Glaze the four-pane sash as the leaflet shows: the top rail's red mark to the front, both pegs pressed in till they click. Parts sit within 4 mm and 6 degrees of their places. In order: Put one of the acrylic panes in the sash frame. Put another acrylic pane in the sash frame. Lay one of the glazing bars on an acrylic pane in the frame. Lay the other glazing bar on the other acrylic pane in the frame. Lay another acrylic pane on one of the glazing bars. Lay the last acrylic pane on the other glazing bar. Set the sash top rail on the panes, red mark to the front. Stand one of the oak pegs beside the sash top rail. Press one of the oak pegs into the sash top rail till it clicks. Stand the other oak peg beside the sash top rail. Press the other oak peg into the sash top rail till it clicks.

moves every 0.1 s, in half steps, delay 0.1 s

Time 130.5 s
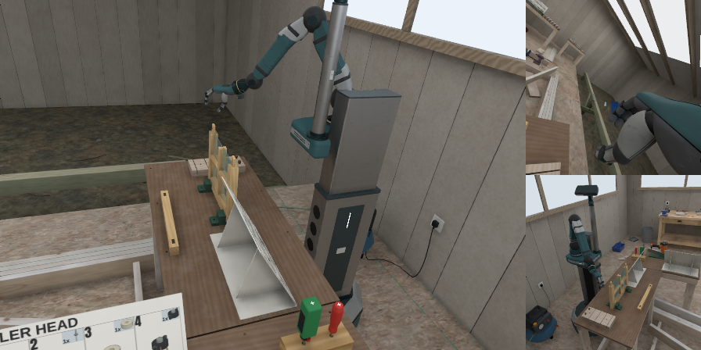C529 R454639658461591511412459525049t515515625i522578625m504578625e555534633

hold
hold
hold
R501500502
B500500503
B499500512
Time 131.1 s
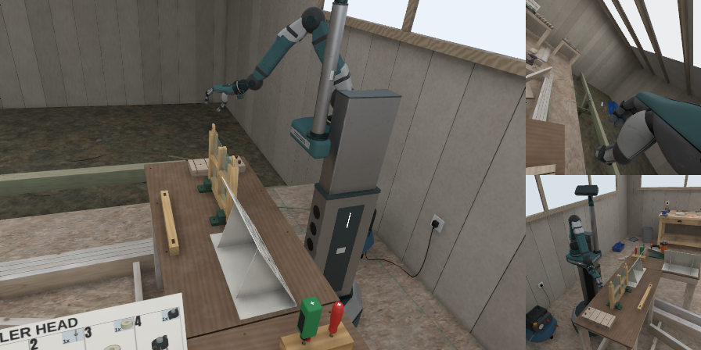C529 R454640660459591512413458527049t515515625i522578625m504578625e554535634

B498500526
B497500540
R500498496 B496500552
B495500562
B494500571
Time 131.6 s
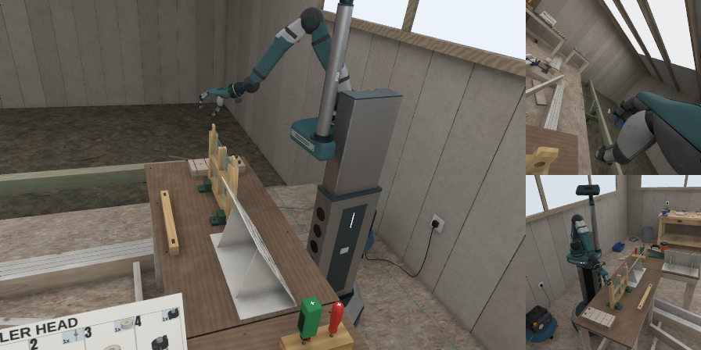C529 R449639639458591506411458515049t515515625i522578625m504578625e552535628

R499500498 B493500577
B493500579
B493500580
R502500499500500500500 B494500579
B494500574
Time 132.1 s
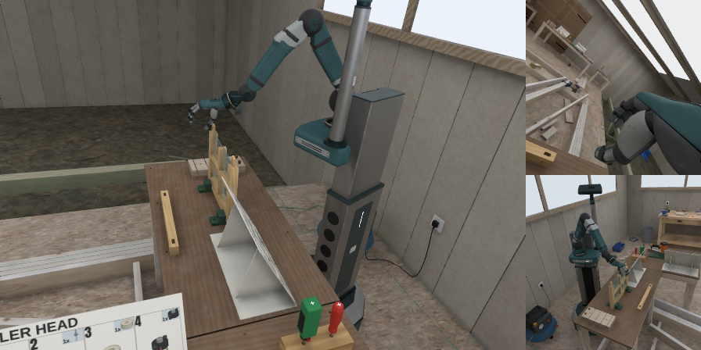C529 R447639598458591496410458493049t515515625i522578625m504578625e550535611

B494500567
R499498503 B495500558
B496500547
R499500503 B497500533
B498500519
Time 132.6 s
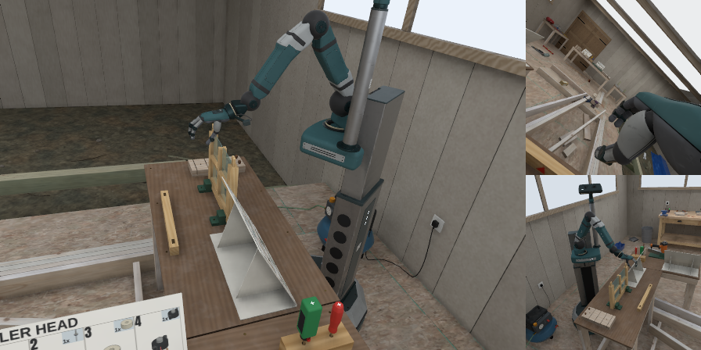C529 R455639561460591487414458473049t515515625i522578625m504578625e552535597

R501500502
R499500503
R499500503
hold
hold
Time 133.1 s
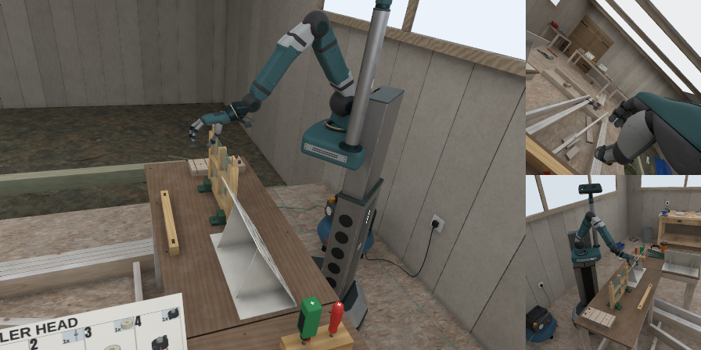C529 R457640556460591485415458470049t515515625i522578625m504578625e552535594

R488524495502500495500
R472550490503500489500
R454584482506500483500
R444604476508500477500
R437616473511500474500
